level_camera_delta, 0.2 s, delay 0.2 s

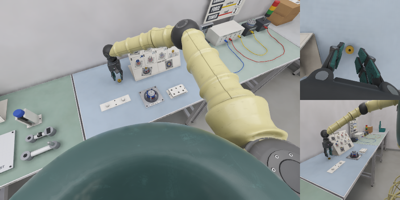R -246 792 674, 1 100 -1, -99 1 -13, 43. Base. Head -12 60. Camera 853, 0 86 51, 100 0 0

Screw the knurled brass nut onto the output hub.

R501504500501500500500
